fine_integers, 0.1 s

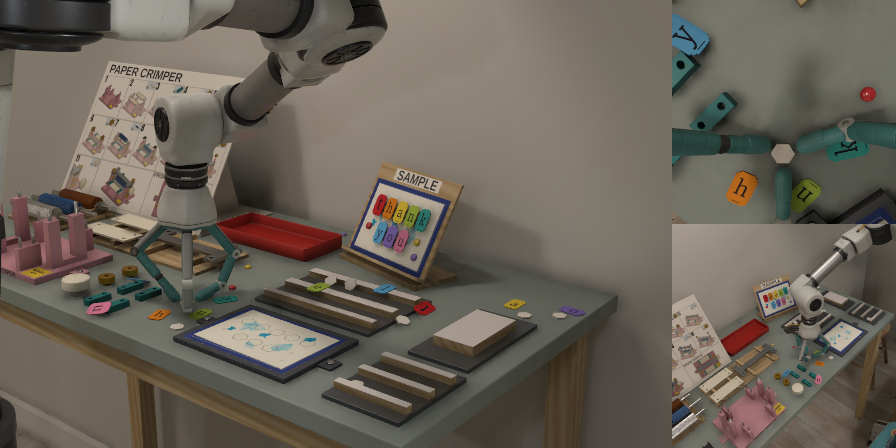R 443 181 -21, -1 4 -100, 36 -93 -4, 26, tips 0 -20 168, 17 10 167, -17 9 167. Base. Camera -344 -830 510, 71 64 -29, 67 -74 0
44331,18099,-2086,-30445,-5671,54,2595,0,-1974,16757,1665,950,16741,-1690,916,16735,0,0,0

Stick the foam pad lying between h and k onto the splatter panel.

44336,18079,-2169,-30445,-5670,59,2018,0,-1574,16757,1364,799,16741,-1340,764,16734,-2,-4,0
